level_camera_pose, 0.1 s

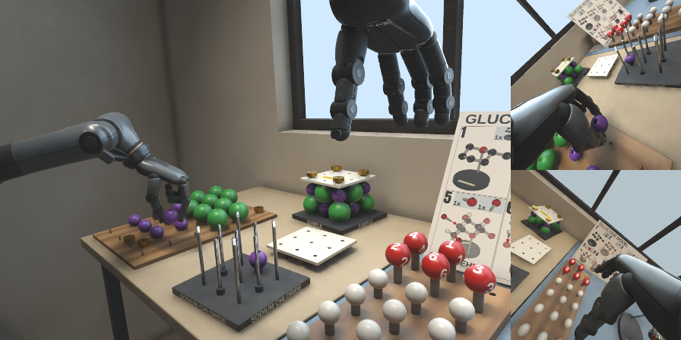R 126 36 380, 0 100 0, 80 0 60, 96, tips 17 -13 122, 29 106 123, 6 107 125, -18 107 121. L -197 245 759, 1 100 -1, -99 1 -14, 13, tips 15 -23 123, 25 -62 125, 6 -44 67, -13 -41 60. Base. Camera 329, -2 20 98, 100 8 0
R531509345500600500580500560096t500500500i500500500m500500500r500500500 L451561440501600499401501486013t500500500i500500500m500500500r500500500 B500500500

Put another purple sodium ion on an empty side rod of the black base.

R532509345 L459555430500600499401500487000t504484497i499515495m500500497r500499498
